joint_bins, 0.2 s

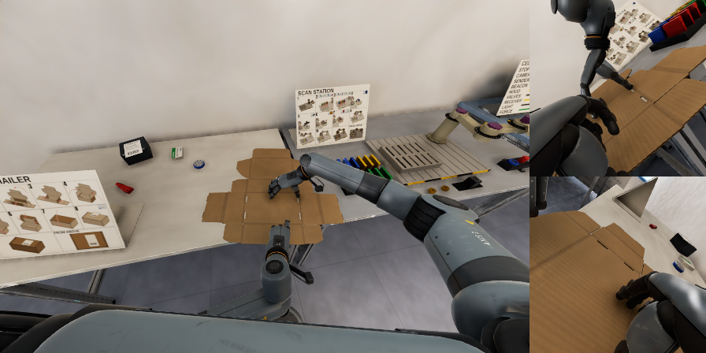R joints 52 37 -65 74 100 -53 -63, 574 -54 16, 1 4 -100, -4 100 4, 96, tips 17 -14 121, 29 106 123, 6 106 124, -18 107 121. L joints -5 17 -68 104 -51 -67 79, 376 -44 19, 31 -3 -95, -95 4 -31, 28, tips 17 -16 107, 27 -77 109, 6 -44 75, -13 -40 66. Torso joints 715. Base. Head 4 50. Camera 124 5 666, 65 4 -76, 6 -100 0

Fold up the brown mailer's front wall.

128 128 128 129 128 128 129 255 128 128 128 128 128 128 128 128 128 128 128 128 128 129 127 120 120 133 138 76 128 128 128 128 128 128 128 128 128 128 128 128 128 128 128 128 128 128
